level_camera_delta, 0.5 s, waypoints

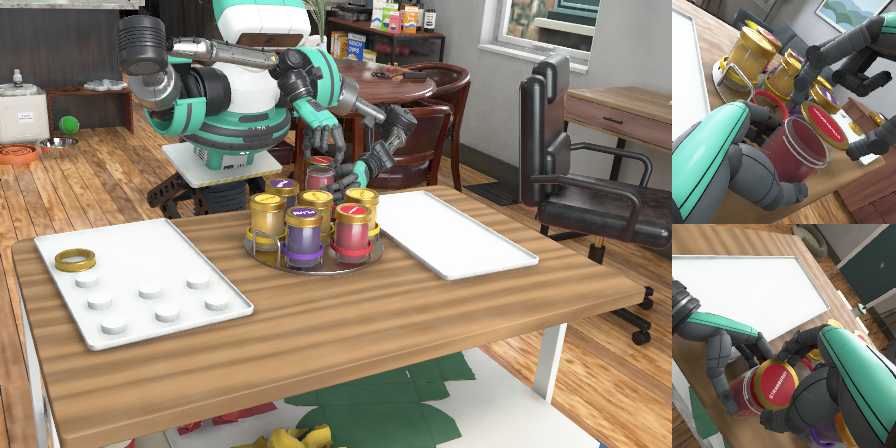R -5 456 1532, 0 100 -1, 82 0 -57, 61, tips 15 7 125, 24 83 126, 7 83 125, -10 41 63, -21 39 58. L -5 526 1535, -91 26 -32, -33 2 95, 59, tips 16 -10 124, 21 -84 125, 4 -85 125, -13 -84 122, -27 -81 109. Base. Camera 580, 2 37 93, 100 -6 0

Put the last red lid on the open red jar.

R500521500500500500497t500501500i500500500m500499500r500500500l500500500 L501502499501500500485t498459489i500521497m500513498r500505499l500500500 B500500500
